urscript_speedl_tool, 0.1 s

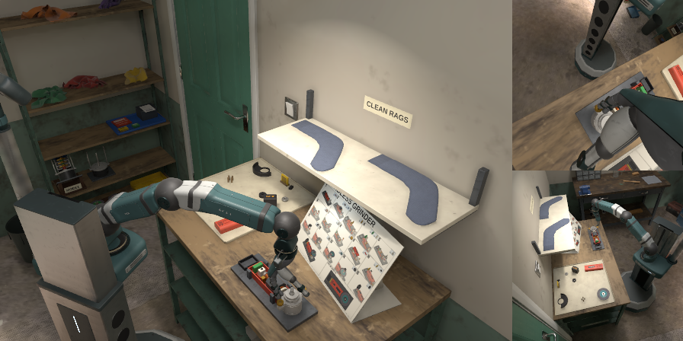R 81 996 885, 47 80 -37, -63 60 49, 96, tips 15 -12 123, 22 106 124, 4 106 125. Base. Camera 1139, -1 54 84, 100 2 0

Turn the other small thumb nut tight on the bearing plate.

speedl(in_tool([0.002, 0.020, 0.023, 0.00, 0.00, 0.00]), a=5)
rq_move(0)
set_thumb([0.000, 0.000, 0.000])
set_index([0.000, 0.000, 0.000])
set_middle([0.000, 0.000, 0.000])
set_base([0.000, 0.000, 0.00])
